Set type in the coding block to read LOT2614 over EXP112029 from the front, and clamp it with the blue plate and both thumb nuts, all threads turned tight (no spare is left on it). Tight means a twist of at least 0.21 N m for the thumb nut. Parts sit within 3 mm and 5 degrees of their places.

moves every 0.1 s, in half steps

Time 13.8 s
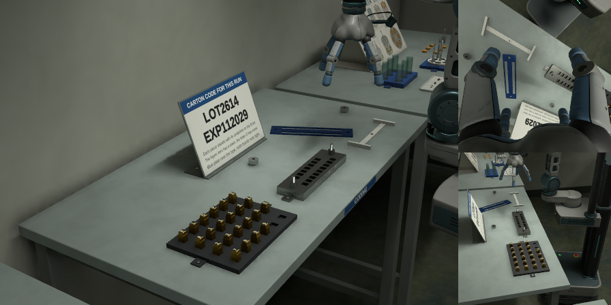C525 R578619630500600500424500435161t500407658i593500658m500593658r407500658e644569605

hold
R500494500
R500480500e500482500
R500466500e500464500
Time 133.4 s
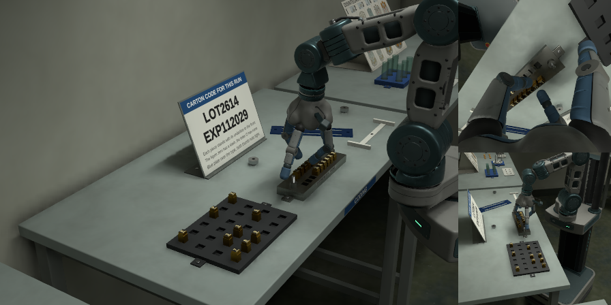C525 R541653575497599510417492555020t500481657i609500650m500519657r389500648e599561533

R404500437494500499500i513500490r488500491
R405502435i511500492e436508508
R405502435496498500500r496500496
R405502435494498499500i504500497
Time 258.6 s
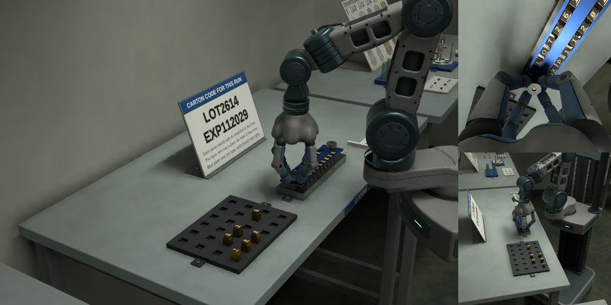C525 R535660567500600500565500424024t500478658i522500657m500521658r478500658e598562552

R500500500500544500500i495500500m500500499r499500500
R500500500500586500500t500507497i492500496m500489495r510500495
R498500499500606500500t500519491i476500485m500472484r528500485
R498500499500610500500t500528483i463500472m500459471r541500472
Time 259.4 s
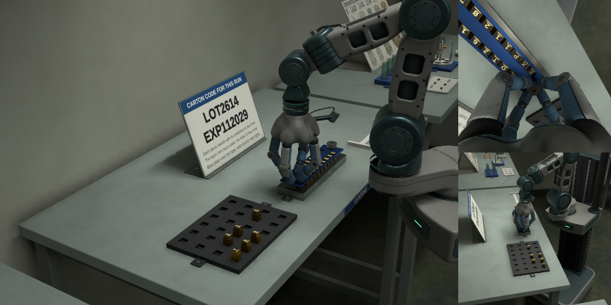C525 R535660566500600500443500418019t500481656i518500656m500519657r480500657e596562546

R500498500500612500500
R500498500500610500500
R502498501500610500500
R502498501498610499500
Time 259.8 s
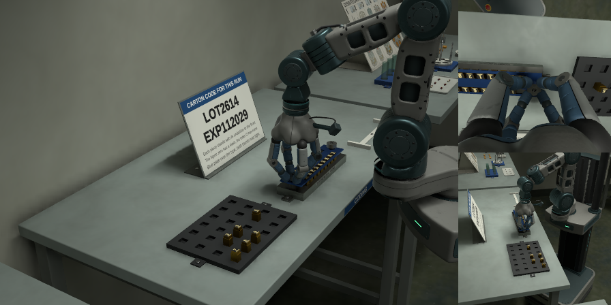C525 R535660566499600500401500485019t500481656i518500656m500519657r480500657e595561543

R502498501498610499500
R502498501500610500500
R502498501500612500500
R502498501498612499500
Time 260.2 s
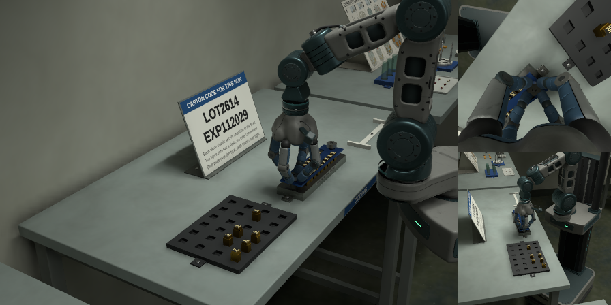C525 R535660567500600500421499561019t500481656i518500656m500519657r480500657e593561541

R503498499498610499500
R503498499500610500500
R503498499500610500500
R503498499500610500500i462501471m501458467
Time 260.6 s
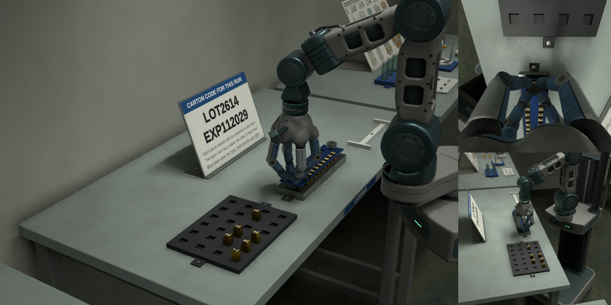C525 R535661567500600500490500599019t500481656i518500656m500519657r480500657e592561539

R503498499500612500500
R503498499499608502500
R503498499499594502500
R503498499498578499500
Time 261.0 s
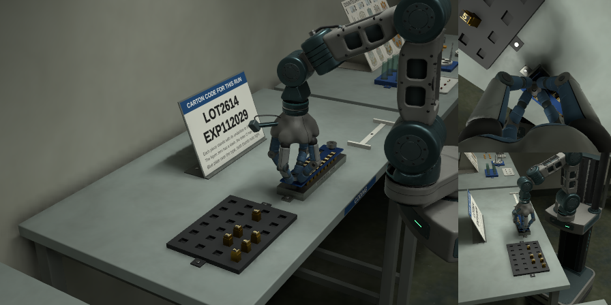C525 R535661567500600500560500580019t500481656i518500656m500519657r480500657e592561538

R503498499498570499500
R503498499500566500500
R504498497500544500500
R501498498500520500500
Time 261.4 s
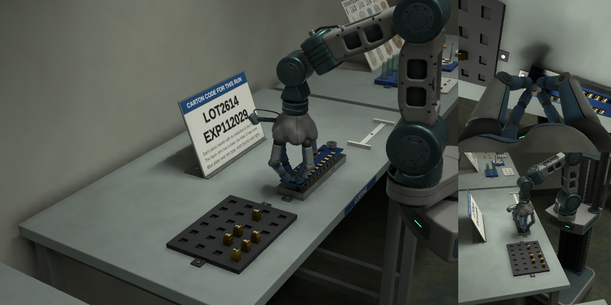C525 R535661567500600500587500549020t500480656i519500656m500519657r480500657e592561538

hold
hold
Rt500521488i470501480m501466477r533501479
R501496498t500507497i489500495m500487494r512500495
Rt500499500i501500500m500501500r499500500
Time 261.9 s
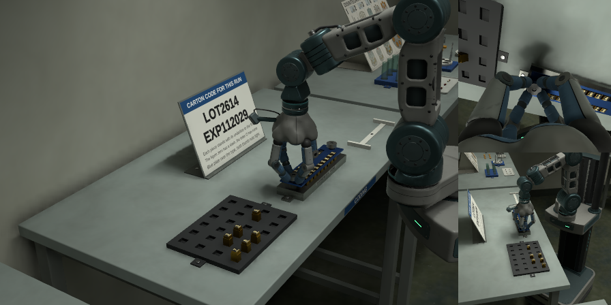C525 R535660567500600500588500548021t500480656i520500657m500519658r480500657e592561538

R501494498
R501488498t500498499i502500499m500502499r497500499
R503476499t500496499i504500499m500505499r496500499
R504458500t500481500i518500499m500520498r481500499
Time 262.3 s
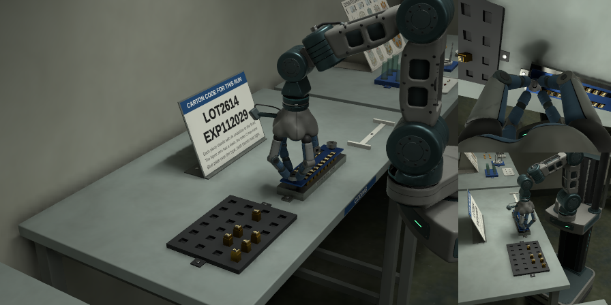C525 R535657566500600500588500547029t500476656i523500657m500524657r476500657e593561537

R508440502t500470501i530500500m500530499r472500500
R520424505t500467501i534500501m500534500r467500501
R534418508500500500500
R540426509
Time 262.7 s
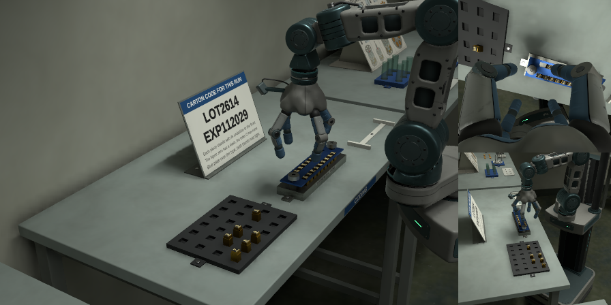C525 R540641568499600500589501547097t500442657i557500658m500557657r444500658e601561533

R538440508m500505500
R527458504
R516474504
hold
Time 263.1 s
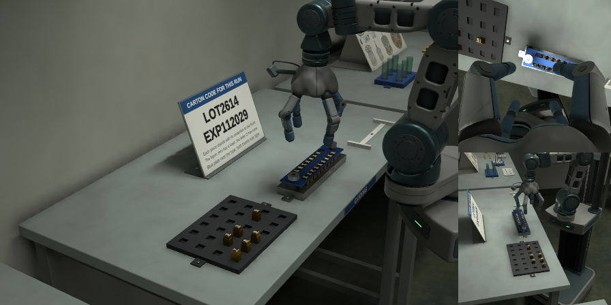C525 R546633569499600500588500547101t500440657i559500658m500560657r441500658e606563530

R502498501
hold
hold
hold
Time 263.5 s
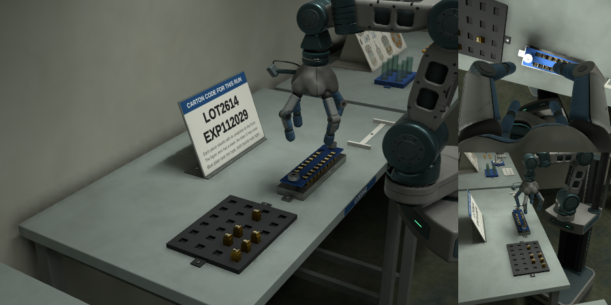C525 R546633569500600500588500547101t500440657i559500658m500560657r441500658e606563530

hold
hold
hold
hold
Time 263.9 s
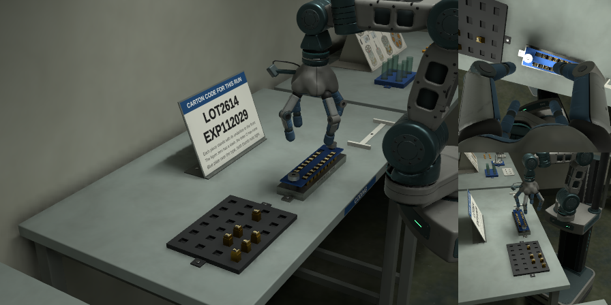C525 R546633569500600500588500547101t500440657i559500658m500560657r441500658e606563530

done
